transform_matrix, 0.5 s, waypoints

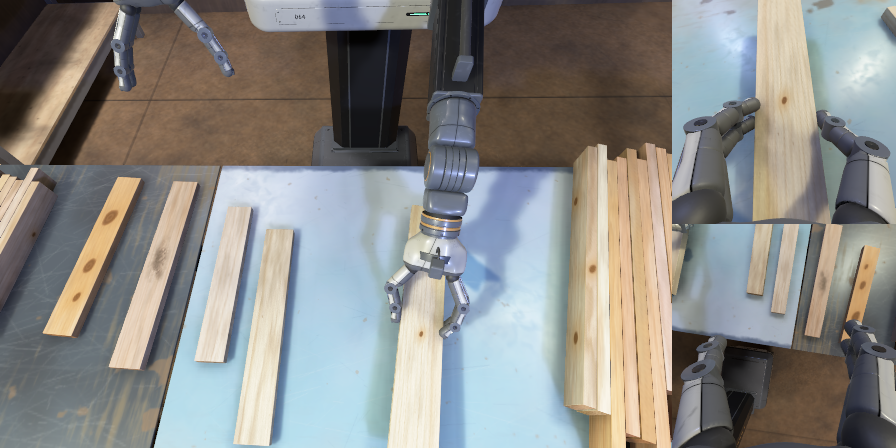R 514 -300 289, 40 6 -91, 20 -98 3, 126, tips 0 -75 146, 12 74 147, -12 74 147. L 813 83 50, 72 -10 -69, -23 -97 -10, 61, tips 0 43 145, 12 -34 147, -12 -38 147. Camera 961 -24 637, -48 -6 -87, -4 100 -5
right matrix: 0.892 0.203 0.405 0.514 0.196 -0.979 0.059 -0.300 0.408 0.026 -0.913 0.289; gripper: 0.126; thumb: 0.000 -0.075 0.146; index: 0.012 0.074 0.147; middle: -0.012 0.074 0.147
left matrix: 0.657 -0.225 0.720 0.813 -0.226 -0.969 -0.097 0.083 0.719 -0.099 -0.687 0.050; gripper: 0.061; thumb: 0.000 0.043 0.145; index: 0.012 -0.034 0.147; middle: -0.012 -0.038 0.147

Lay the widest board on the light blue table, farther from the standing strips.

right matrix: 0.891 0.203 0.406 0.513 0.196 -0.979 0.059 -0.300 0.409 0.027 -0.912 0.289
left matrix: 0.673 -0.111 0.731 0.732 -0.149 -0.989 -0.012 0.030 0.725 -0.101 -0.682 0.049; gripper: 0.046; thumb: 0.000 0.036 0.145; index: 0.012 -0.031 0.146; middle: -0.012 -0.031 0.147
